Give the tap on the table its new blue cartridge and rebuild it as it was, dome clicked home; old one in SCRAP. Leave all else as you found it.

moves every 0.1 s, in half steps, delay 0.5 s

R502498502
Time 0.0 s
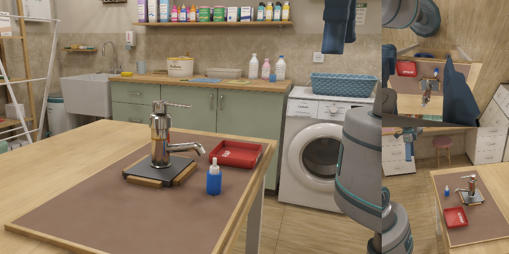C515 R559505384500600501444500417090e628402437

hold
R504496501e502506502
Re505512503
Re505520503
R502496500e507524505
Re507530507
Re509534506
Re509536506
Re507538507
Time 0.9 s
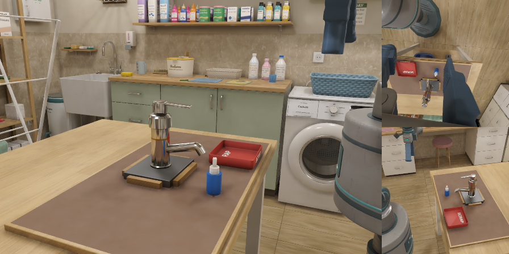C515 R559505384500600501444501417090e628403438

Re507540507
Re507542507
Re507542505
Re505542505
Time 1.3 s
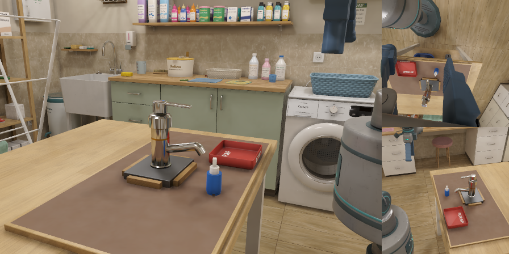C515 R559505384500600501444500417090e630411440

Re505540503
R504498501e503536504
Re502530502
Re502526502
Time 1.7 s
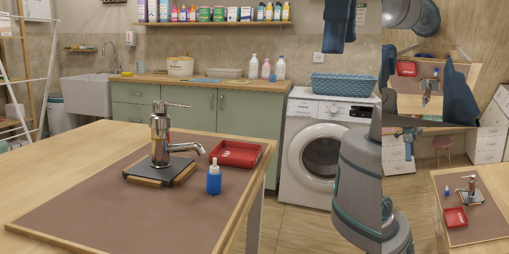C515 R559505384500600501444500417090e632418441

R502500502e500520500
Re500514500
hold
hold
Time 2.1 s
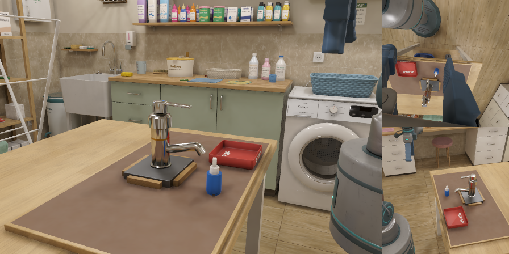C515 R559504384500600501444500417090e633428442

hold
R486500513500500502468
R465498527500498502500
R442500544501496504500
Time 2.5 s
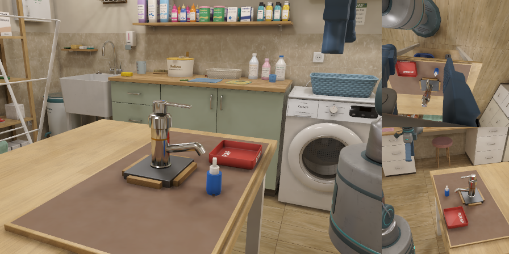C515 R559505384500600501444501417090e633431442

R424502558503496505500
R415504566506496509500
R413504566506494511500
R415506564507492513500
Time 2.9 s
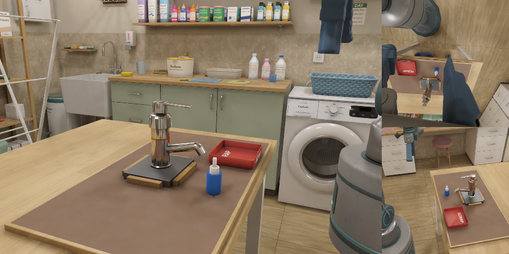C515 R557505385499600501444500417090e633431442

R413506564509492513500
R413508564509490515500
R413512564509490515500
R415514564507492515500
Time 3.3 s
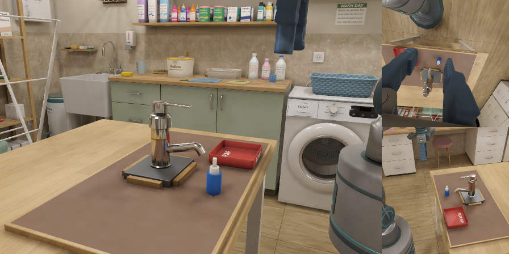C515 R540506397496600503447500415058e627431440

R413518564507492515500
R413522564507492515500
R414526562507492515500
R418532557507492513500
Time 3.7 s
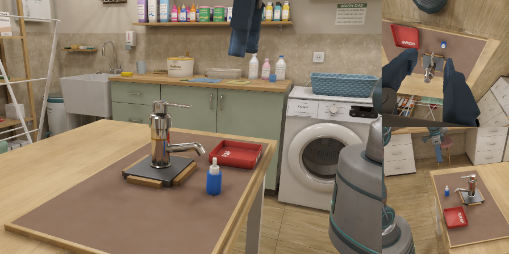C515 R521508411487599507453500412058e619433440

R421538554505492513500
R432546546504494509500
R446548535504496507500
R465542521
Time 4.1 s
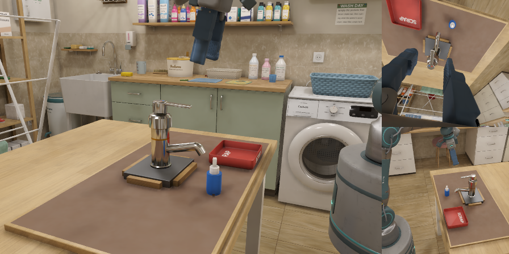C515 R502512425478597510458500409058e609436440

R484530509501500504500
R496514503
hold
R502498502500500502500
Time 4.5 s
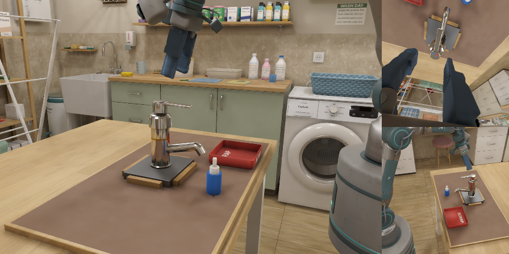C515 R486522435471595512462500407058e598440442

hold
hold
R502496500
hold
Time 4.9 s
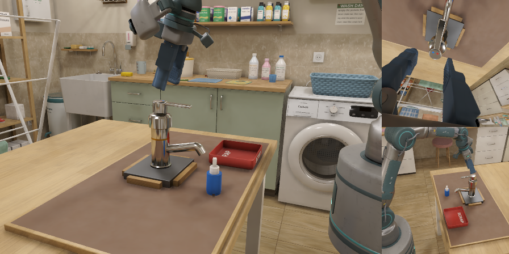C515 R482528437470594512463500407058e593442442

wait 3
R504496501
R506494501
R506494501
hold
hold
R497518507
R492538512
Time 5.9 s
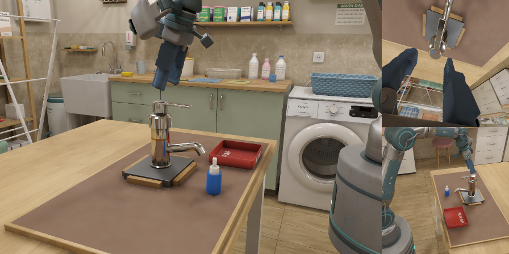C515 R482528437469594512463500407058e594442442

R489550515
R488550513
R492540510
R496526509
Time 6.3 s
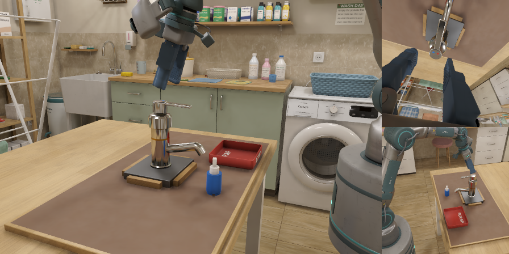C515 R482527437469594512463500407058e594442442

R501510506
R503502504
hold
hold
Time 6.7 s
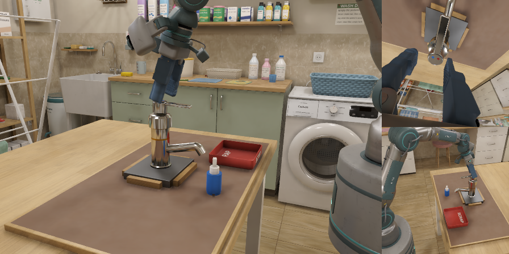C515 R479537440469594512463500407058e589445442

hold
hold
hold
R504496501500498500460
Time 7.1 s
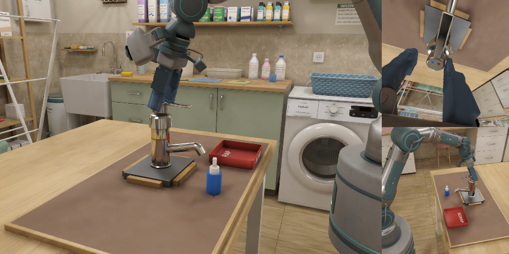C515 R478542441469594512463500407058e587446443

R504496501500498500460
R502496502500500500460
R502498500500500500460
R502498498500500500490
R502498498500500500490
R502490498500500500490
R502476500
R502460500
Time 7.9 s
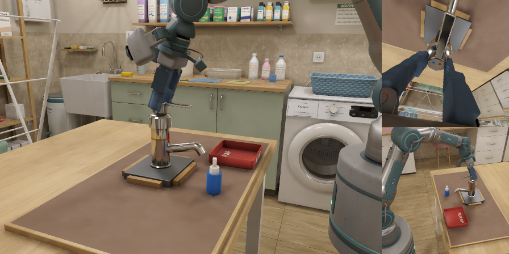C515 R478541442469594512463500407037e587446443

R502450502
R505458515
R511474536498498500500
R518498558498496500500
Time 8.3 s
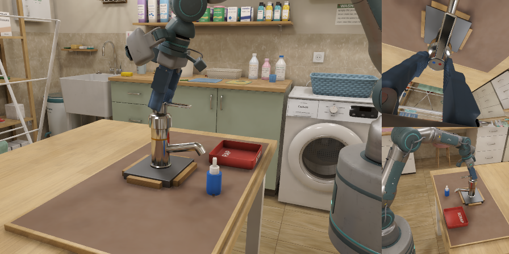C515 R478541442470594513463501407036e587446443

R525526575500494500500
R527548584502492500500
R527560584502492502500
R526566578500490500500
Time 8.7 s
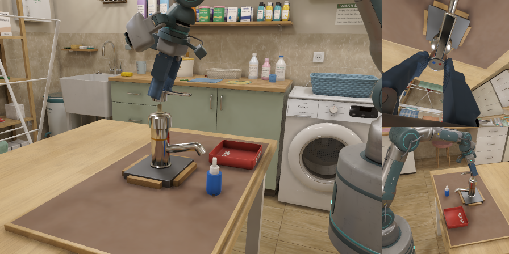C515 R479533442469594512463500407036e590444443

R525572573500490500500
R522578567502490500500
R520584561502490500500
R519586553502492500500
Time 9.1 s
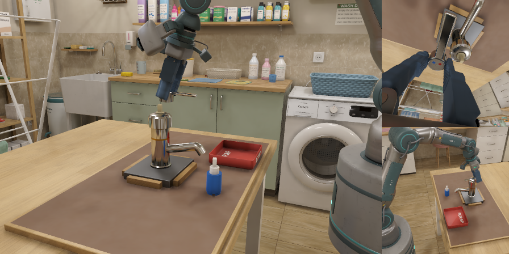C515 R483540460469594510469500405036e592443451

R516590542500494500500
R512584528500496502500
R507572515500498502500
R505552505
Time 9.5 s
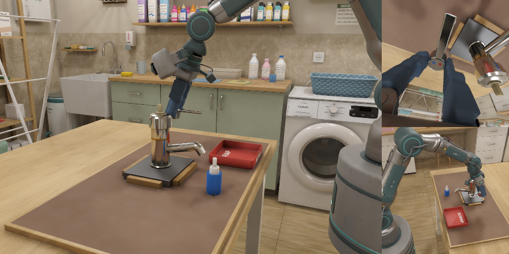C515 R487555473468594508475500403036e589445456

R502532502
R504514499
R504502499
hold
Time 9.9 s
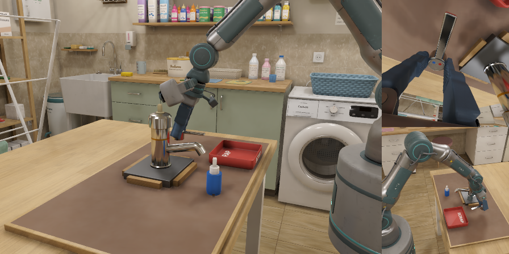C515 R490574482468594506480500402036e582451462

hold
R502500500500498500539
hold
R502498500500500500500
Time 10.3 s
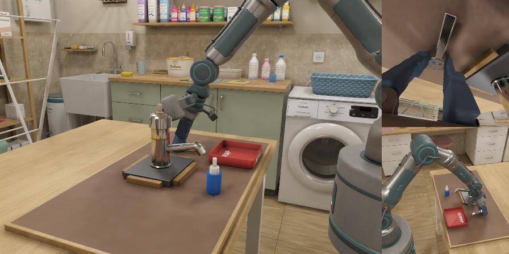C515 R490583483467594506480500402036e578454463

hold
R502494500
R501480496
R502458491
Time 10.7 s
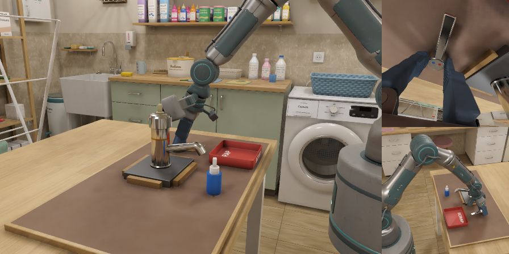C515 R490583483467594506481500402046e577454463

R502428487
R503406483
R500398471
R500402457
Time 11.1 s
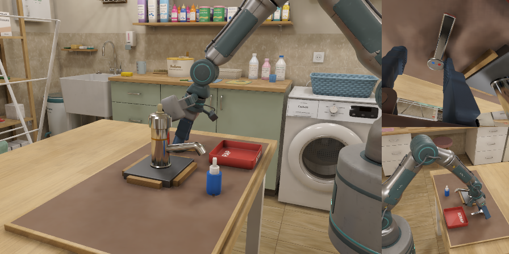C515 R490583483468594506481500402076e577454463

R498410441500498498500
R499416433
R497422425
R496426419498500498500
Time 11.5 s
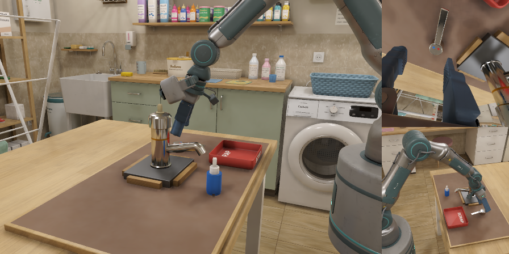C515 R490567480467594506481500402076e584448461

R495434415
R493440414498498498500
R491452414
R490466418
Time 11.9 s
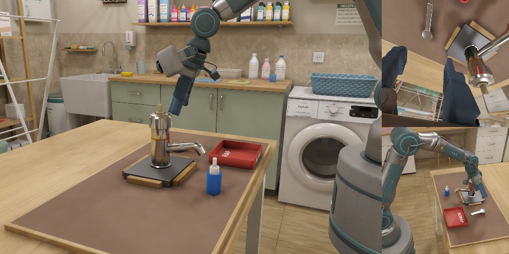C515 R489548467468594506482500402076e593442454

R489490437
R486514460
R480542484
R479562498
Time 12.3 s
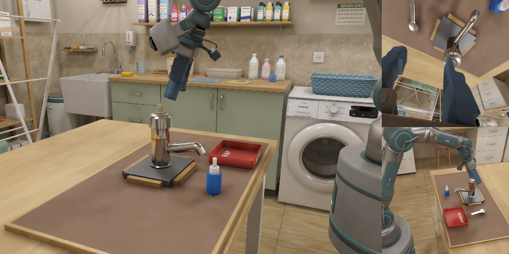C515 R487535448469595506482500402076e597440448

R481566506
R485556507
R491540508
R496526509
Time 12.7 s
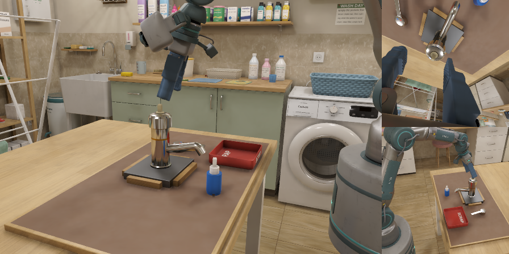C515 R484535436469595506482500402076e595442443

R499510506
hold
R502496502
hold
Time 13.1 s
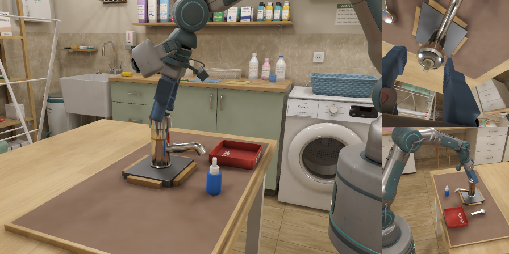C515 R479549437469595505482500402076e587446443

hold
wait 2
R504496499500500500460
R504496499500500500460
R502496500500500500460
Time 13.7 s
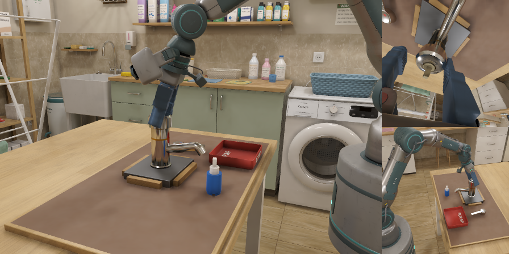C515 R479551438469595505482500402076e585448443

R502496502500500500460
R502498498500500500490
R502496498500500500490
R502492498500500500490
R500480500
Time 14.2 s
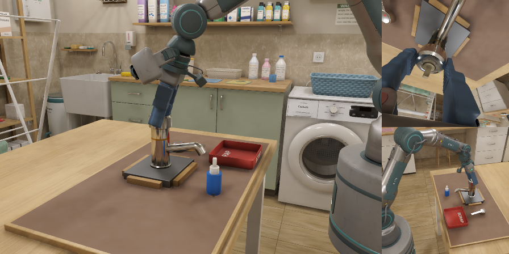C515 R479551439469595505482500402058e585448443

R500462500
R502446500
R502436502
R502426502500498502500
R495434495
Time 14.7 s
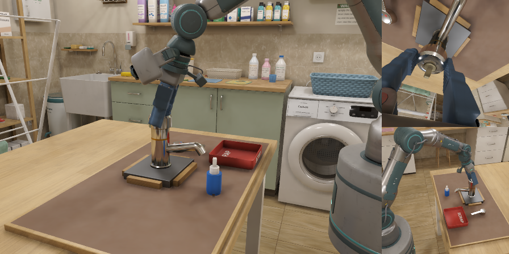C515 R479551439469595505482500402057e585448443

R480454484500498500500
R457484468500494500500
R436514454500490500500
R428540447500486500500
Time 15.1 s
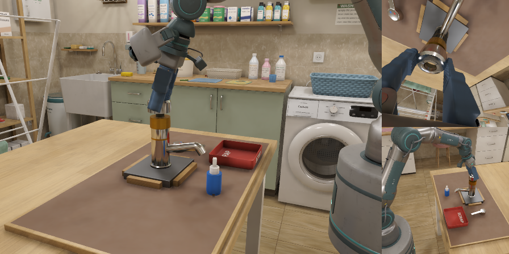C515 R478540439469595506482500402057e588446443

R428556447500484502500
R435566450498482502500
R442574453498482502500
R447582460498482502500
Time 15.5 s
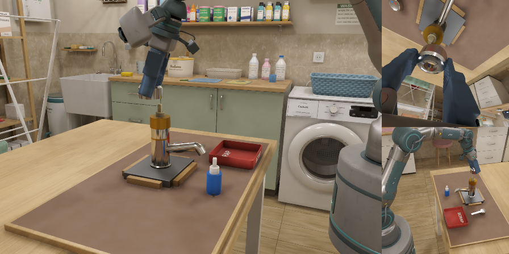C515 R472533434469595505486500401057e586447442

R455590466498482502500
R464594473498484502500
R475598478499486504500
R487592486498490502500
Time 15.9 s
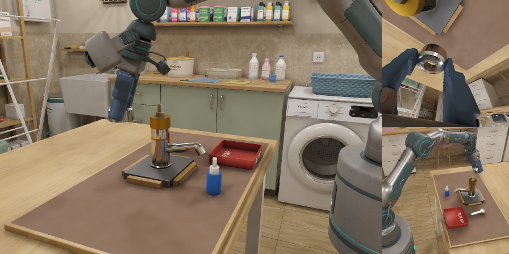C515 R456546422470595501498501400057e570460437

R495578495500494502500
R500556500
R504534499
R504514499
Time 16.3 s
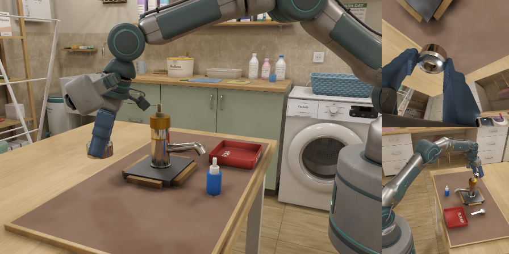C515 R447566415470595497510500400057e558475434

hold
hold
hold
R502498502500500500519
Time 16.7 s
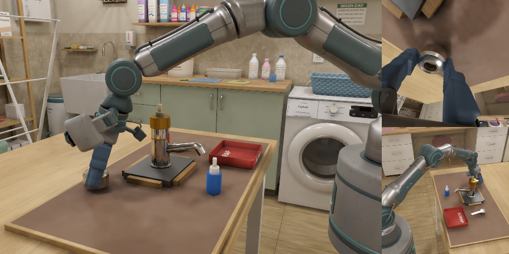C515 R445582414469595496514500401057e553483433

hold
hold
hold
hold
hold
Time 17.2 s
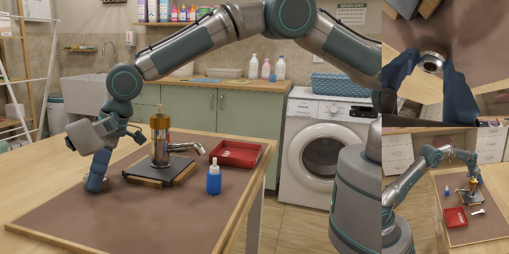C515 R445583414469595496514500401057e553484432

R504486497
R505470493
R505444495500506500500
R504418501500518498500
R507404513499542494500
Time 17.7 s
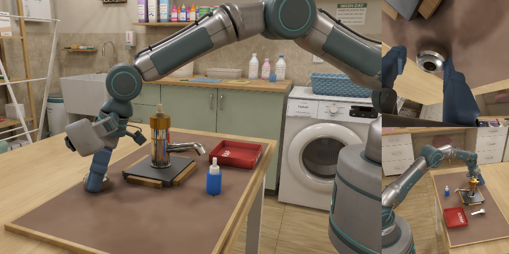C515 R445583414469595496514500401076e553485433

R511408524498570490500
R515420534498588488500
R518434539496594489500
R521444545494594489500
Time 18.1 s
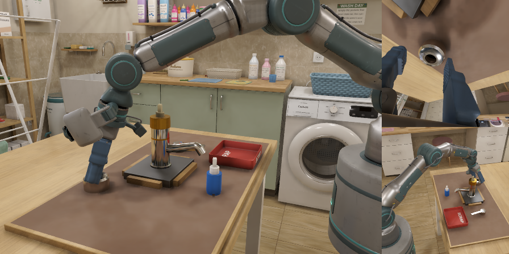C515 R446573413469595498508500400076e555481432

R524450548494594489500
R528454549492594491500
R534458550491594494500
R541456553489594496500
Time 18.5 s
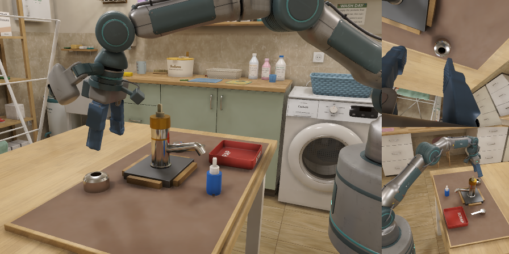C515 R447557418477597509459499409076e555480431

R547458554487594496500
R556458556487594498500
R563458559488594502500
R566460556491586504500
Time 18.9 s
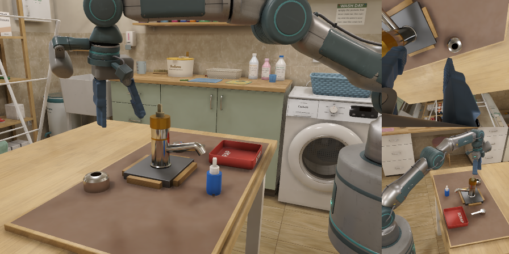C515 R452547428493599514410499457076e551487433

R567468552493574504500
R560484543494556501500
R545504530496536501500
R528530517498520500500
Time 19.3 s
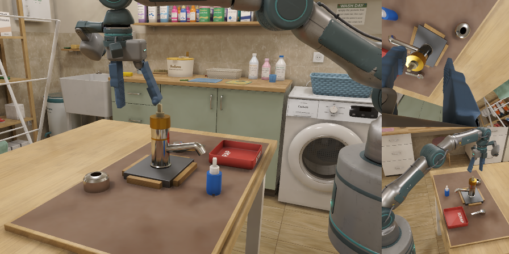C515 R461539440501600507403500526076e554479441

R513556506
R505566503
R504562501
R506548499
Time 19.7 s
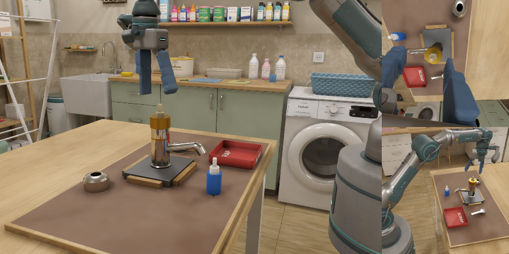C515 R474534450500600500427500569076e568461449

R509532494500500502500
R507518495
hold
hold
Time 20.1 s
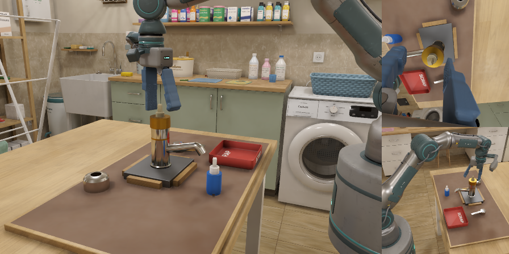C515 R476546452501600500431500573076e570460450

hold
hold
hold
hold
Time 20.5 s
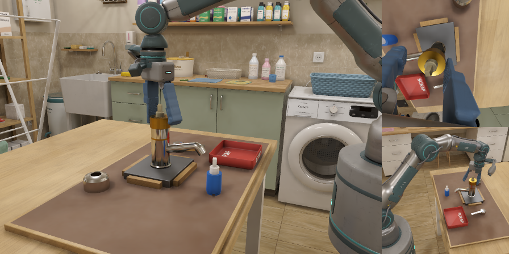C515 R477553451500600500431500573076e569460450

hold
R504498501500500500460
R504498501500500500460
R502498502500500500460
R502496500500500500460
R504496499500500500460
R502496502500500500490
R500496498500490500490
R499496494500470500490
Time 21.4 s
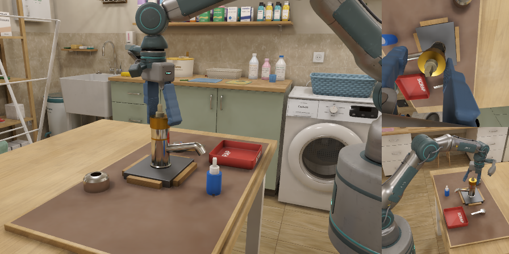C515 R477553451500600500431500573067e569460450

R495494487500444502500
R494494481500418502500
R496494478500402502500
R499494476500398502500
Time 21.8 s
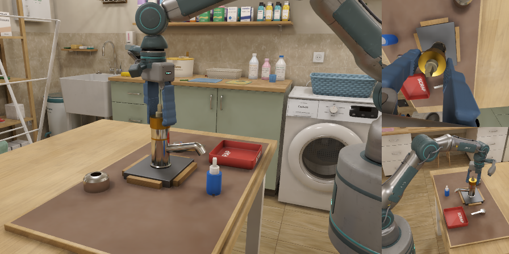C515 R477553451500600500431500572052e569461449

R505494475500398502500
R509494476498396502500
R514494477498396500500
R518494478498396500500
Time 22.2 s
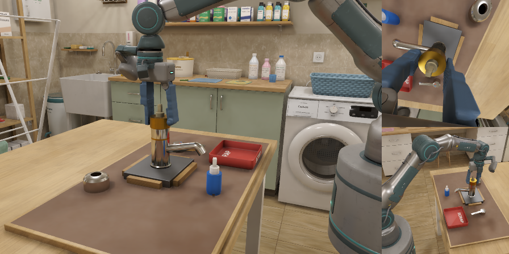C515 R475553448500600500405500533052e568462448

R521494482498398500500
R526494485498398500500
R527494491498396500500
R529494494500396500500
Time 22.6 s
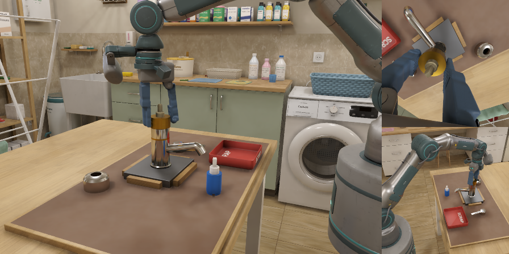C515 R475553443500600501409501458052e568462446

R528494498500398500500
R529494504500398500500
R528494509500398500500
R525496513500396500500
